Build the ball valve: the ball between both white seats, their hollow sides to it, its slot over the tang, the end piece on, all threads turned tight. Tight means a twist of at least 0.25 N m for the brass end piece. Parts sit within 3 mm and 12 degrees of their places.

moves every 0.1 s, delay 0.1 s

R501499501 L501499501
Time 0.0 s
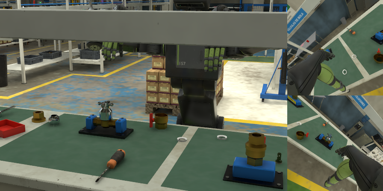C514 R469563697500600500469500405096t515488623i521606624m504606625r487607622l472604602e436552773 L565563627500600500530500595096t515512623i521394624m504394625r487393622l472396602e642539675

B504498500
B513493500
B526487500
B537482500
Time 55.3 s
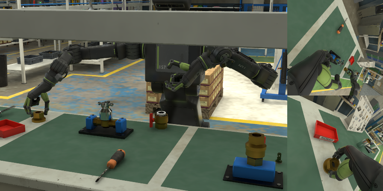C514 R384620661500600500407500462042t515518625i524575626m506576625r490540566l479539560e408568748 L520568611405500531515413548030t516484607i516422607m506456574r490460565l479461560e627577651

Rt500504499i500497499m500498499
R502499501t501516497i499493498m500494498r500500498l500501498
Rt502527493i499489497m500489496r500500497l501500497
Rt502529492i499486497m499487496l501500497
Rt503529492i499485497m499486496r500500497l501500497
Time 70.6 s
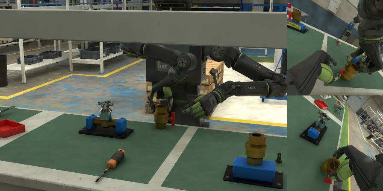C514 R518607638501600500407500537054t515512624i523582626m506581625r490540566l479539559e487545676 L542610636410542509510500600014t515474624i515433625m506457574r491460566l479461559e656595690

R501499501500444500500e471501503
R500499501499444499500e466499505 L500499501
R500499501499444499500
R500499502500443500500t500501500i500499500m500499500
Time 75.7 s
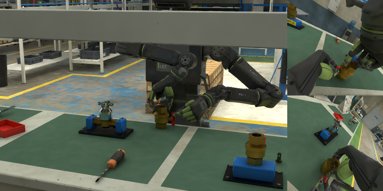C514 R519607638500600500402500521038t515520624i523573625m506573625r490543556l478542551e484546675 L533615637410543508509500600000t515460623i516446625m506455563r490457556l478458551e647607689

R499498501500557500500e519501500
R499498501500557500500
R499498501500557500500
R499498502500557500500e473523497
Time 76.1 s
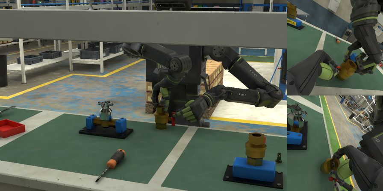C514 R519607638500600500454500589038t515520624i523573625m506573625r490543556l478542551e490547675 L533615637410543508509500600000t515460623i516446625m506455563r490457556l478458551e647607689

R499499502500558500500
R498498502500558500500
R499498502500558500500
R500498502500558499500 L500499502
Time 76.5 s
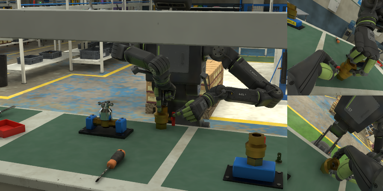C514 R518607638499600501537500593038t515520624i523573625m506573625r490543556l478542551e474553676 L533615637410543508509500600000t515460623i516446625m506455563r490457556l478458551e647607689

R500498502499558500500t503529491i499484496m500485495
R500498502500542500500t501514497i500492499m500493498
R500498502500519499500t500499500i500501500m499500500
R500498501499504499500t500498500i499503500m500502500
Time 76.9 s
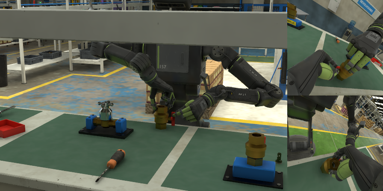C514 R519607639499600501592500540038t515520624i524573625m506573625r490543556l478542551e452550683 L533615637410543508509500600000t515460623i516446625m506455563r490457556l478458551e647607689

R500498500499498499500t500496500i499504500m500504500
R499498500499488500500t500492500i500508500m500508500r500498502l500499502
R499499501500475500500t500493500m500508500r500499504l500499503
R499500501500462500500t500497500i501503500m500504500r500498507l501498506
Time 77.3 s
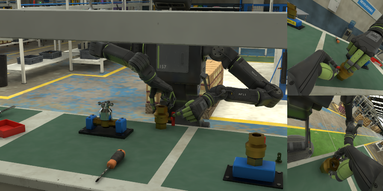C514 R519607638500600500590500543048t515515624i523578626m506578625r490543556l478542551e453550683 L533615637410543508509500600000t515460623i516447625m506455563r490457556l478458551e647607689

R499500501499451500500l501499503
R499499501499445500500m500499500r500500504l501498504
R499500501500443500500m500499500r500500502l501499503
R500500501500444500500r500500502e552493495
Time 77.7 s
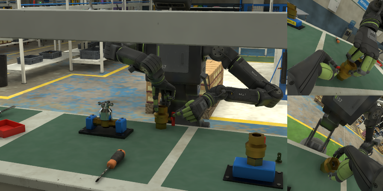C514 R518607638501600500542500591055t515512624i524582626m506582625r490541563l479540556e472553676 L533615637410543508509500600000t515460623i516447625m506455563r490457556l478458551e647607689

R500499501500446500500l500500502e545480500
R499498501499447501500r500500501
R498499501499445501500r500499501
R498500502500444500500e500492502
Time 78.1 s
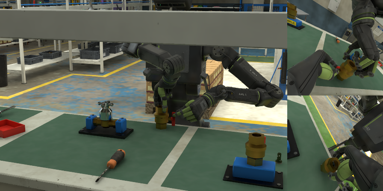C514 R519607638500600500462500592054t515512624i524581626m506582625r490541565l479539559e490547675 L533615637410543508509500600000t515460623i516447625m506455563r490457556l478458551e647607689

R499499501500444500500e488498501
R500499501500444499500e479504500
R500499501500443499500e476502500
R500499501499444500500e471503502
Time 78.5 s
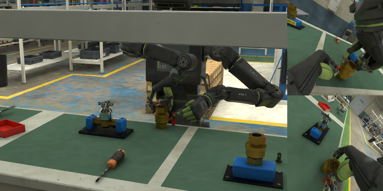C514 R519607638500600501405500531054t515512624i524581626m506582625r490540566l479539559e485546676 L533615637410543508509500600000t515460623i516447625m506455563r490457556l478458551e647607689

R501498501499444500500e466500505
R501499501500443499500
R500499502500444499500
R500499503499444499500t500505500i500495500m500495500
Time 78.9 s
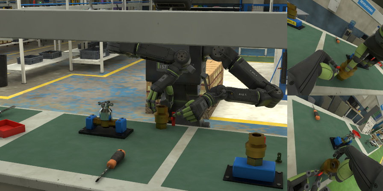C514 R519607637501600501415501448054t515512624i524581626m506582625r490540566l479539559e470545678 L533615637410543508509500600000t515460623i516447625m506455563r490457556l478458551e647607689

R500499503500443499500
R499499502500454500500t500505500i500495500m500495500
R499499502499477500500t500504500i500495500m500495500
R500499501500493500500t500504500i500494500m500495500 Lt504471486i507533480
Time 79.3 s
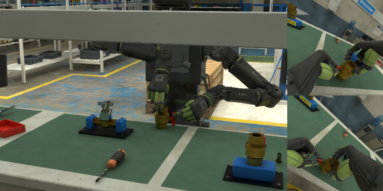C514 R519607638500600501478501402045t515516624i524577626m506577625r490540566l479539559e452542685 L533615637410543508509500600000t515460623i516447625m506455563r490457556l478458551e647607689

Ri500494500m500495500
Rt500504499i500498499m500498499
R499499502t501517497i499493498m500494497r500500498l500500498
Rt503529493i498488497m500488496r500500497l501500497
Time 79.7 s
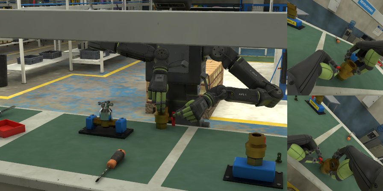C514 R519607638500600501484501401041t515517624i524573626m506573626r490540566l479539559e451543685 L533615637410543508509500600000t515460623i517447625m506455563r490457556l478458551e647607689

R499499501500507500500t503531491i498485496m500486495
R499499501500521500500t503531491i498483496m499485495r500500497l501501497
R499499500500536500500m499484495r500500497
R499499499500548500500l500500498
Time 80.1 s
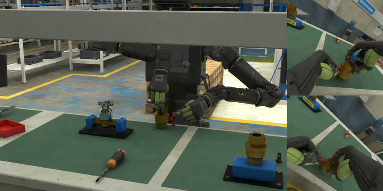C514 R519607638500600501470501405038t515520624i523573625m506573625r490540562l479539556e454543684 L533615637410543508509500600000t515460623i517447625m506455563r490457556l478458551e647607689

R498499500500555500500m500485495r500500497l500500498
R498499500500557500500
R499499500500557501500r500501497l500501498e539518488
R498499501500558501500e536511492
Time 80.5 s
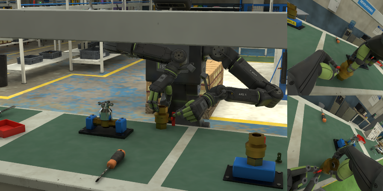C514 R519607638502600500411502453038t513519624i523572625m506572625r490540559l479540553e471545677 L533615637410543508509500600000t515460623i517447625m506455563r490457556l478458551e647607689

R498499501500558500500t506532490l500501498e534498496
R498499501500558500500e532493498
R498499501500558500500r499501499l500501499e527493500
R498499501500557500500e520499499
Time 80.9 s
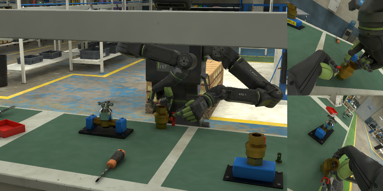C514 R519607638501600500408501538038t513519624i523572625m506572625r490541557l478541551e485547675 L533615637410543508509500600000t515460623i516446625m506455563r490457556l478458551e647607689

R499499501500558500500
R499498501500558499500r500502499
R498499501500557499500e475523498
R498499502500558499500
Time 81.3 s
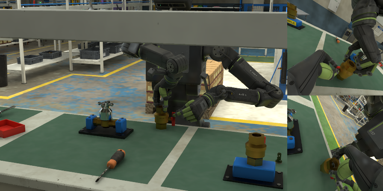C514 R519607638501600499469501595038t514520624i523572625m506573625r490542556l478542551e488549675 L533615637410543508509500600000t515460623i517447625m506455563r490457556l478458551e647607689

R498498502500559499500e452511505
R499499502500558500500
R499499502500558499500
R499498502500559499500
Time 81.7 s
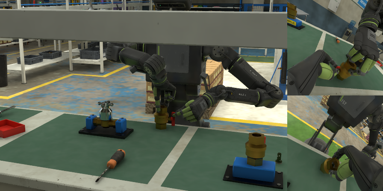C514 R519608638499600499552502585038t514520624i523572625m506573625r490543556l478542551e468554677 L533615637410543508509500600000t515460623i517447625m506455563r490457556l478458551e647607689

R499498502500547499500t503518496i499491498m499491497
R499498502500524498500t500502500i500499500m500499500
R499498501500506499500t500498500i500502500m500502500
R500498500500499499500t500496500i500504500m500503500
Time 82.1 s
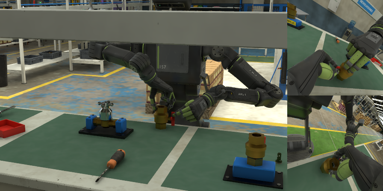C514 R519608639499600499593501537039t514519624i523573625m506574625r490543556l478542551e451552684 L533615637410543508509500600000t515460623i517447625m506455563r490457556l478458551e647607689

R499499500499491499500t501491500i500508500m500508500r500499502l500499501
R499499501499478500500t500493500i500508500m500508500r500498504l500499504
R499499501499465500500t500496500i500504500m500504500r500497505l500499503
R499500501499453500500t501500500r500499506l501499505
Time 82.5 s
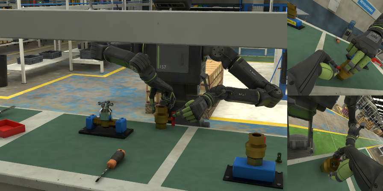C514 R519607638500600499586500551054t515512624i523581626m506581625r490542558l478541552e454554682 L533615637410543508509500600000t515460623i517447625m506455563r490457556l478458551e647607689

R499500501499446501500t500501500i500499500
R500499501500443501500r500501503l500500503
R500499501500442501500t500501500r500500502l500500502e554493492
R499499501499443501500r500500502e544479498
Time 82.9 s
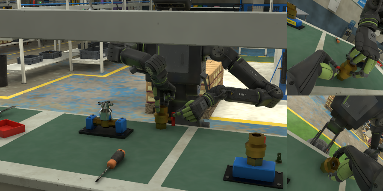C514 R518608638501600499526501597055t515512624i523582626m506582625r490541564l478540557e475555675 L533615637410543508509500600000t515460623i517447625m506455563r490457556l478458551e647607689

R498498500499443501500e535475501
R498498501500443501500r500499501l501500501
R499499501500444500500e503492501
R499500501500443500500l500499501e489500500
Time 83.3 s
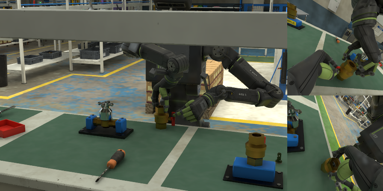C514 R518607638501600499443501582054t515512624i523582626m506582625r490541565l478540559e489546675 L533615637410543508509500600000t515460623i517447625m506455563r490457556l478458551e647607689

R499500501499443500500e480503500
R500499501499444500500e477501501
R501498500499444500500e473499503
R501499501499444500500l501500500e468499505
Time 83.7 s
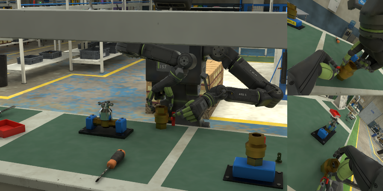C514 R519608638501600500401501510054t515512624i523582626m506582625r490540566l478539560e481546676 L533615637410543508509500600000t515460623i517447625m506455563r490457556l478458551e647607689

R500499502500444500500
R500499502500444500500
R500499502500444500500t500505500i500495500m500495500e459487516
R500500503500444500500
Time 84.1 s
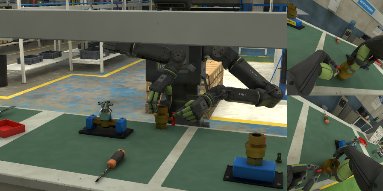C514 R519607637501600500428501431054t515512624i523582626m506582625r490540566l479539560e466543679 L533615637410543508509500600000t515460623i517447625m506455563r490457556l478458551e647607689

R500499502499454500500t500501500i500495500m500495500
R499499502499476499500t500498500i500495500m500495500
R500499502500493499500i500495500m500495500
R500499501i500494500m500495500
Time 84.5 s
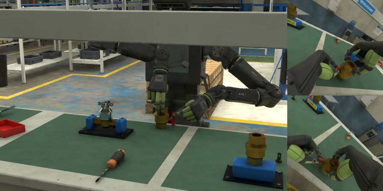C514 R519607638500600500483500401046t515514624i523575626m506576625r490540566l479539560e451542685 L533615637410543508509500600000t515460623i517447625m506455563r490457556l478458551e647607689

Rt500503500i500498500m500499500
Rt501513499i500495499m500495498r500500499l500500499
Rt502524496i499490497m500490496r500500497l500500497
Rt502531492i499485496m500485495l501500497
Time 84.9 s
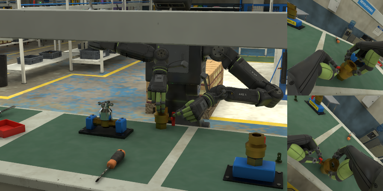C514 R519607638501600500484500401041t515516624i524573626m506573626r490540566l479539559e451542685 L533615637410543508509500600000t515460623i517447625m506455563r490457556l478458551e647607689

R500499501500507500500t502529492r500500497
R499499501500521500500t502530492i498482496m499483495r500500497l501501497
R499499500500536501500
R499499500500548501500t504530491r500500497l500500498
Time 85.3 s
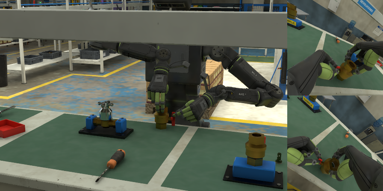C514 R519607638501600500470500405038t514519624i524571625m507572625r490540562l479539556e454542684 L533615637410543508509500600000t515460623i517447625m506455563r490457556l478458551e647607689

R499499501500555500500t504532491i498484496r500501497l500500498 Lt505471486
R499499501500557500500e541517485
R499499500500557501500
R499499501500558501500t505532491r500501498l500501498e537512492
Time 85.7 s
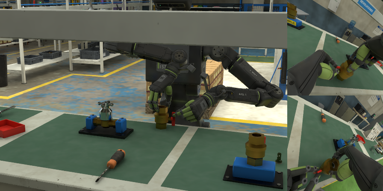C514 R519608638501600500411501454038t513518624i523571626m506572625r490540559l479540553e471545677 L533615637410543508509500600000t515460623i517447625m506455563r490457556l478458551e647607689

R499499501500558500500e535499496
R499499501500557500500e533491499
R499499500500557500500t506531491r499501499l500501499e529493500
R499499500499558500500e520500500
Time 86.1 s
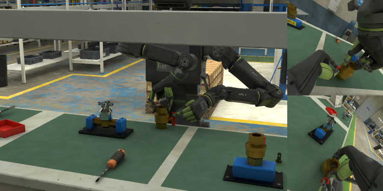C514 R519608638500600500407500538038t513518624i523571626m506572626r490541557l479541551e486546675 L533615637410543508509500600000t515460623i517447625m506455563r490457556l478458551e647607689

R499499500499558500500e508506500
R499499501499558500500
R499499501499558500500e475523497
R498499501500558499500e460525499
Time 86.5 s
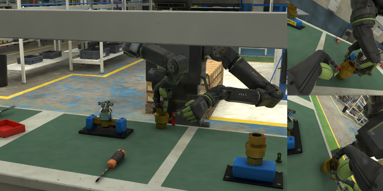C514 R519608638499600500469500595038t515519624i523571626m506572626r490542556l478542551e489548675 L533615637410543508509500600000t515460623i517447625m506455563r490457556l478458551e647607689

R497499501500558499500
R498499501500559500500
R499499501500559500500
R499499501499558500500
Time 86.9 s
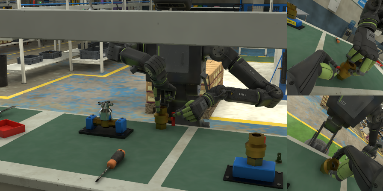C514 R519608638499600501553500585038t515519624i523571626m506572626r490542556l478542551e469554676 L533615637410543508509500600000t516460624i517447625m506455563r490457556l478458551e647607689

R499498502499547499500t502518497i499490498m500491497r500501500
R498498502500523499500t500502500i500499500m500499500r500501500
Rt500498500i500502500m500502500r500499500
R499499500499499500500t501496500i500504500m500504500r500499500
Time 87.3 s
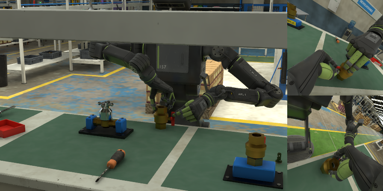C514 R519608639499600501593500537039t514518624i523572626m506573626r490543556l478542551e451552683 L533615637410543508509500600000t516460624i517447625m506455563r490457556l478458551e647607689

R499499500499492500500t501492499i500510499m500508499r500499502l500499501
R499499501499478499500t500494500i500510499m500509499r500500504l500499503
R499499501500464499500t500497500i500506499m500506499r500499504l501497504
R499499500500453500500t500501500i500501500m500501500r500499506l501499505
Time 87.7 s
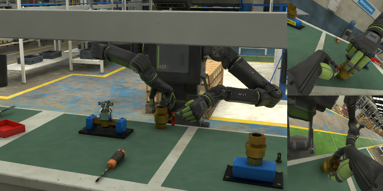C514 R519608638500600500586500551054t515511624i524581625m506581625r490541558l478541552e455553681 L533615637410543508509500600000t516460624i517447625m506455563r490457556l478458551e647607689

R500499500499446500500i500498500
R500499501499443500500r500500504l500500503
R499499502500444501500r500500502e553492493
R499499501500446501500r500500502l500500502e546481499
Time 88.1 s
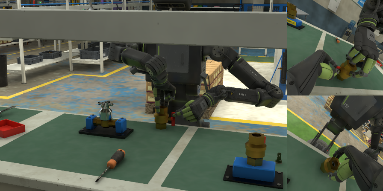C514 R519608638500600500526500597055t515512624i524582625m506582625r490540564l479539557e477555675 L533615637410543508509500600000t516460624i517447625m506455563r490457556l478458551e647607689

R499499500499447500500e534477502
R498499501500446500500
R498499502500444500500l501500501e503491501
R499499501500443500500e490499500
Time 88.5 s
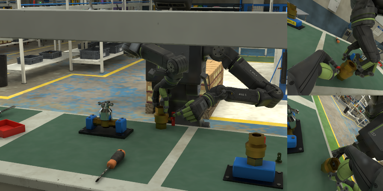C514 R518608638500600500447500585054t515512624i524581625m506582625r490540566l478539559e491546675 L533615637410543508509500600000t516460624i517447625m506455563r490457556l478458551e647607689

R500499501500444500500e481504500
R501499501499444500500e475503501
R500499500499443499500e471501502
R500499501500443499500e468499504
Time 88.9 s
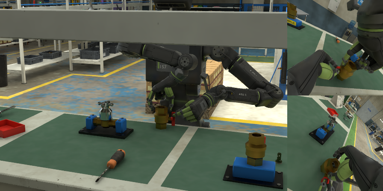C514 R519608638500600500401500515054t515512624i524581625m506582625r490540566l479539560e483546676 L533615637410543508509500600000t515460624i517447625m506455563r490457556l478458551e647607689

R501499502500444500500
R500499502499444500500
R500499502500444500500t500505500i500495500m500495500
R500499503500444500500
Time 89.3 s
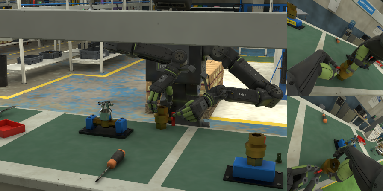C514 R519608637501600500425500434054t515512624i524581625m506582625r490540566l479539560e467543679 L533615637410543508509500600000t515460624i517447625m506455563r490457556l478458551e647607689

R500499503500451499500t500501500i500495500m500495500
R499499502500471499500t500499500i500495500m500495500
R499499501500490500500m500495500
Ri500496500m500498500
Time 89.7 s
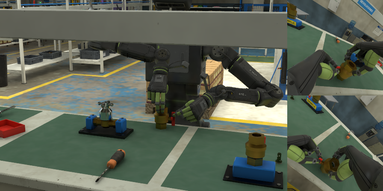C514 R519608638500600500483500402046t515515624i524575625m506576625r490540566l479539560e451542685 L533615637410543508509500600000t515460624i517447625m506455563r490457556l478458551e647607689

Rt500502500i500499500
Rt501511499i500496499m500496498r500500499l500500499
Rt501522496i499491498m500490497r500500497l500500497
Rt502530492i499486496m500485495
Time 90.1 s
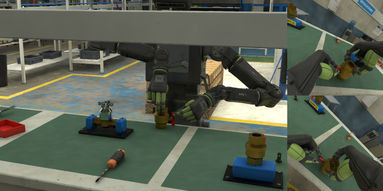C514 R519608638500600500484500401042t515516624i524573625m506574625r490540566l479539559e451542685 L533615637410543508509500600000t515460624i517447625m506455563r490457556l478458551e647607689

R500499502500505500500i498486497r500500497l501500497
R499499501500518500500t503529492i498484496m499484495r500500497l501501498
R499499500500532500500t503529492l501501498
R499499500500546500500r500500497l500500498
